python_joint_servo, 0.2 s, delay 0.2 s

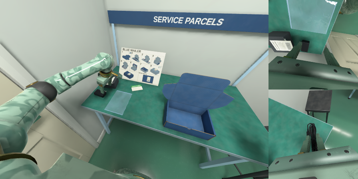R joints 12 88 -28 107 60 -74 -71, 429 -595 135, 37 -49 -79, -79 -61 1, 21. L joints 67 45 -58 93 111 -138 -7, 515 329 166, 2 22 -98, -99 11 1, 76. Torso joints 349. Base. Head 16 45. Camera 141 22 588, 68 20 -70, 28 -96 0
right.servo_j([0.216, 1.529, -0.492, 1.860, 1.055, -1.288, -1.242])
right.gripper.move(0.021)
left.servo_j([1.172, 0.789, -1.014, 1.620, 1.944, -2.403, -0.120])
left.gripper.move(0.076)
torso.move(0.349)
base.move(0.000, 0.000, 0.000)
head.move(0.279, 0.780)

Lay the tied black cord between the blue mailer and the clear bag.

right.servo_j([0.212, 1.535, -0.497, 2.080, 1.038, -1.418, -1.118])
right.gripper.move(0.017)
left.servo_j([1.123, 0.793, -0.962, 1.559, 1.857, -2.351, -0.240])
left.gripper.move(0.073)
head.move(0.278, 0.780)
